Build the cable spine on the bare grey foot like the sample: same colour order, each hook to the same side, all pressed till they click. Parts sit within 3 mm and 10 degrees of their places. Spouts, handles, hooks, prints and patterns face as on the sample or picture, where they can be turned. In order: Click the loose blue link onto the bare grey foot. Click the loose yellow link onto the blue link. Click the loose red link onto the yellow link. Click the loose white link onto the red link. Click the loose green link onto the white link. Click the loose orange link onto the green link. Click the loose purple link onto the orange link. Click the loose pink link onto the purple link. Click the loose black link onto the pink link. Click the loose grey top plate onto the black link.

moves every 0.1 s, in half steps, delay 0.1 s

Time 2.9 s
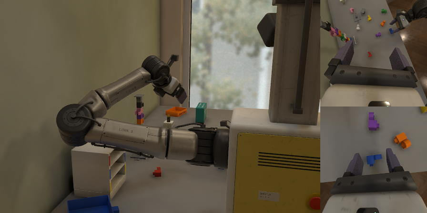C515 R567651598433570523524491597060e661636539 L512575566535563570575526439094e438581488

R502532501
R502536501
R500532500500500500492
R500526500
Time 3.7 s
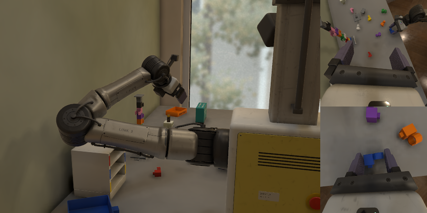C515 R567660598433570523524491597048e661640537 L512575566535563569575526439094e438581488

R500500500500500500492
hold
R500500500500500500492
hold
R500496500 L500494500
R500486500e496492498 L500486500e500486500
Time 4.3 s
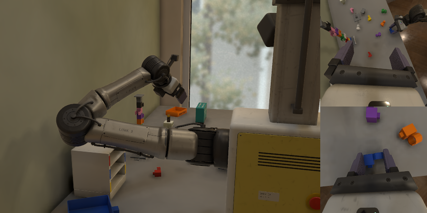C515 R567660598433570523524491597047e661640537 L512574566535563570575526439094e438581489

R500474500e497480497 L500476500e499472497
R500466500e499466497 L500468500e500462496
R500460500e500458500 L500460500e500458500
R500452500e499452502 L500450500e500456504
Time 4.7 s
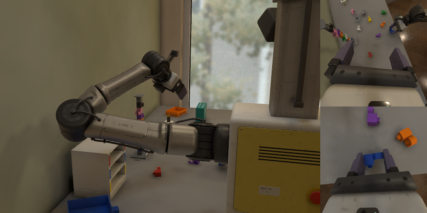C515 R567653598433570523524491597047e661633536 L512568566535563569575526439094e437574489

R500444500e501450503 L500444500e501456509
R500446500e501452503 L500446500e501456509
R500452500e499454502 L500454500e500456504
R500458500e500456500 L502458501e500456500
